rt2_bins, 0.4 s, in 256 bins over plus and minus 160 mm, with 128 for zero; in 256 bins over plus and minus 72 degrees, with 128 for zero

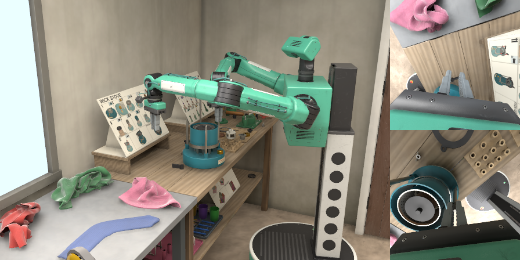R 473 23 994, 0 0 -100, -74 -67 0, 7. L 727 318 1027, 0 1 -100, 74 -67 0, 18. Base. Camera 256 2037 1570, 16 -94 -30, -99 -17 0

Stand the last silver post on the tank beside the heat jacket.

0 128 128 128 128 128 128 214 128 128 128 128 128 128 214 128 128 128
